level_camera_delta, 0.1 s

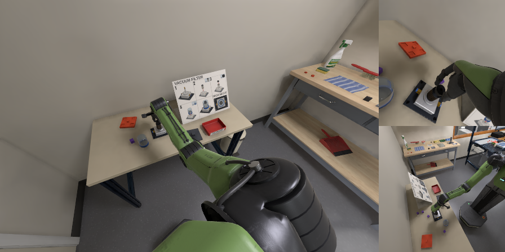R -201 589 573, 0 100 0, -42 0 91, 4, tips -2 33 125, 31 60 125, 6 44 70, -10 41 62. Head -38 48. Camera 1544, 0 74 67, 100 0 0

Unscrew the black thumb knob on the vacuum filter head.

R500500500500500500509t508493500i493507500m500500500r500500499 E501500
